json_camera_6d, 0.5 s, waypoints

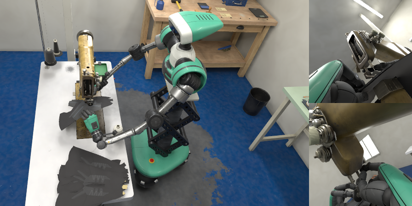R -377 -18 1561, 24 80 -54, -78 -18 -60, 0, tips 32 78 94, 28 110 122, 5 40 64, -10 37 59, -22 37 54. L -399 50 1526, -62 -52 59, -7 79 62, 0, tips 15 -37 126, 22 -52 126, 3 -50 126, -12 -47 122, -27 -49 110. Base. Camera 1367, 16 -69 -71
{"right": {"position": [-0.377, -0.018, 1.561], "rotation": [0.582, -0.567, -0.583, -0.777, -0.176, -0.604], "gripper": 0.000, "thumb": [0.032, 0.078, 0.094], "index": [0.028, 0.110, 0.122], "middle": [0.005, 0.040, 0.064], "ring": [-0.010, 0.037, 0.059], "little": [-0.022, 0.037, 0.054]}, "left": {"position": [-0.399, 0.050, 1.526], "rotation": [0.782, -0.343, 0.521, -0.066, 0.785, 0.616], "gripper": 0.000, "thumb": [0.015, -0.037, 0.126], "index": [0.022, -0.052, 0.126], "middle": [0.003, -0.050, 0.126], "ring": [-0.012, -0.047, 0.122], "little": [-0.027, -0.049, 0.110]}, "base": [0.000, 0.000, 0.000]}

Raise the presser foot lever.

{"right": {"position": [-0.376, -0.017, 1.560], "rotation": [0.584, -0.568, -0.580, -0.775, -0.178, -0.606], "gripper": 0.000, "thumb": [0.032, 0.078, 0.094], "index": [0.031, 0.111, 0.121], "middle": [0.005, 0.040, 0.065], "ring": [-0.010, 0.037, 0.058], "little": [-0.022, 0.038, 0.055]}, "left": {"position": [-0.400, 0.050, 1.527], "rotation": [0.781, -0.342, 0.523, -0.067, 0.787, 0.613], "gripper": 0.000, "thumb": [0.017, -0.057, 0.118], "index": [0.019, -0.039, 0.121], "middle": [0.004, -0.044, 0.123], "ring": [-0.012, -0.048, 0.122], "little": [-0.027, -0.049, 0.110]}, "base": [0.000, 0.000, 0.000]}
